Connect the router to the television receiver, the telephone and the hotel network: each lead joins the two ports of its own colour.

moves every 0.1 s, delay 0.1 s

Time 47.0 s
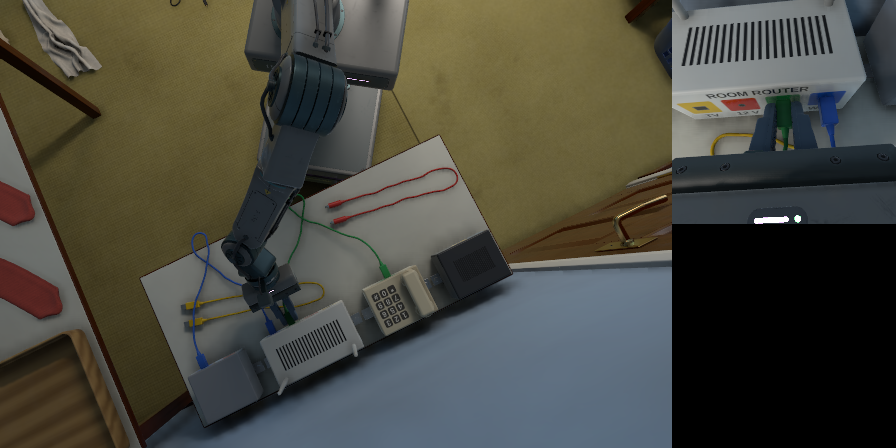C583 R477762229533566432410500457015e492658315

R500500500
R499499503
hold
R499499503
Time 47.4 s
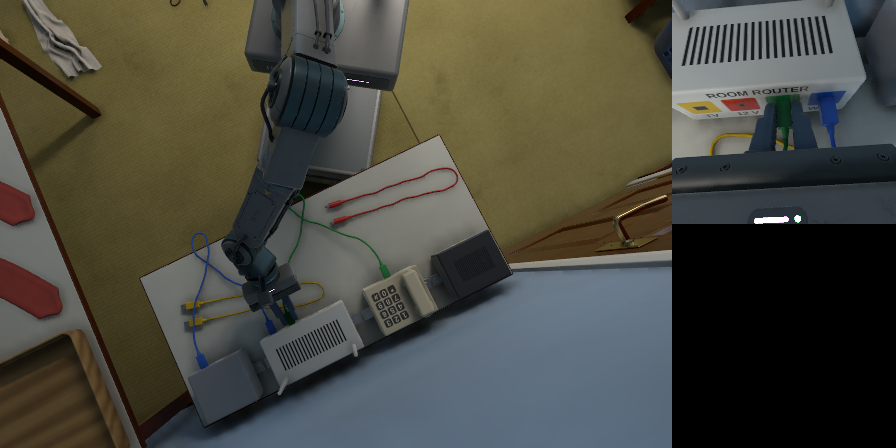C583 R477762229533565431410500457015e492657315

hold
hold
R500499501500500500500 B500500500
hold
hold
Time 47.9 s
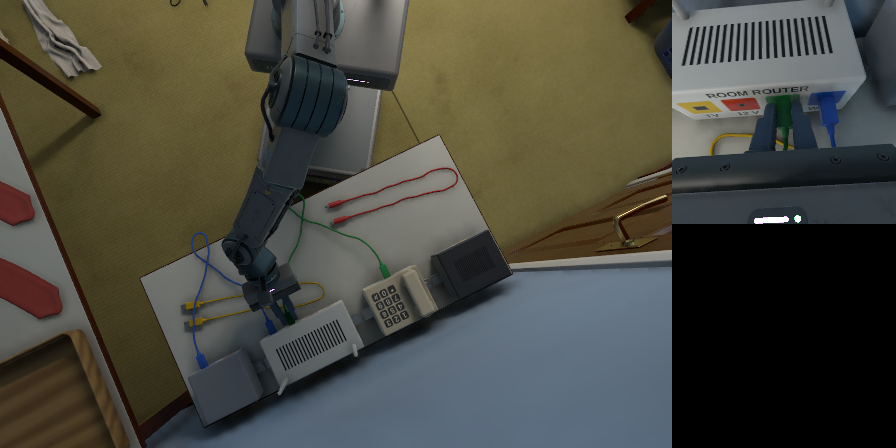C583 R477762229532565431410499457015e492657315

hold
R500500500
hold
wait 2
R500500500500500500515
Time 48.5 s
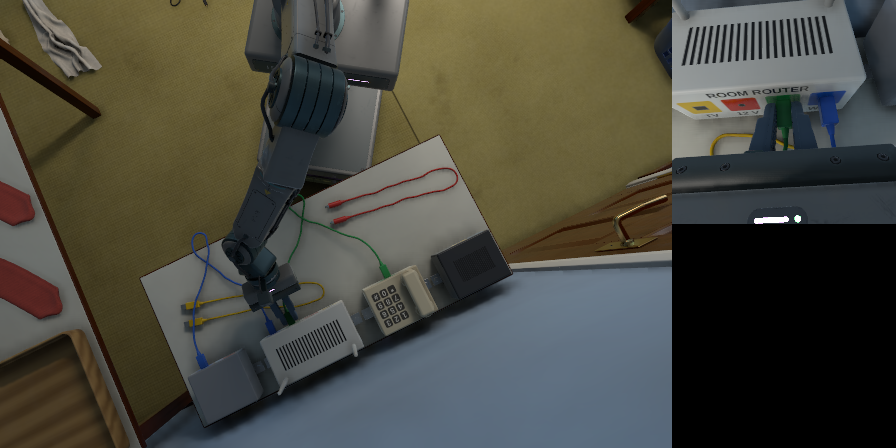C583 R477762229533565431410499457015e492657315

hold
hold
hold
R499498502500501500500
R494491506501503500500
